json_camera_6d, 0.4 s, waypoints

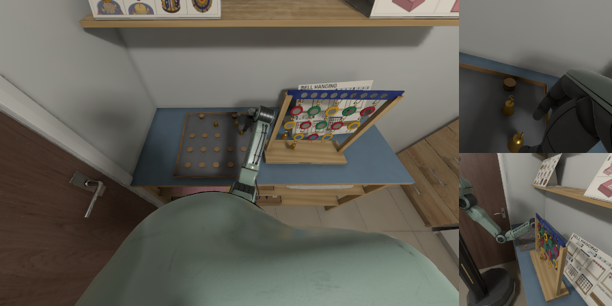R 93 -160 897, -29 45 84, 26 -81 52, 28, tips 19 23 148, 20 88 150, 8 52 89, -13 48 80. Base. Camera 1550, 0 -54 -84
{"arm": {"position": [0.093, -0.160, 0.897], "rotation": [-0.923, -0.367, -0.117, 0.256, -0.812, 0.525], "gripper": 0.028, "thumb": [0.019, 0.023, 0.148], "index": [0.020, 0.088, 0.150], "middle": [0.008, 0.052, 0.089], "ring": [-0.013, 0.048, 0.080]}, "base": [0.000, 0.000, 0.000]}

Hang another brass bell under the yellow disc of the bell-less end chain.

{"arm": {"position": [0.081, -0.134, 0.941], "rotation": [-0.926, -0.359, -0.119, 0.250, -0.817, 0.520], "gripper": 0.020, "thumb": [0.019, 0.030, 0.148], "index": [0.020, 0.081, 0.150], "middle": [0.007, 0.052, 0.089], "ring": [-0.013, 0.048, 0.079]}, "base": [0.000, 0.000, 0.000]}
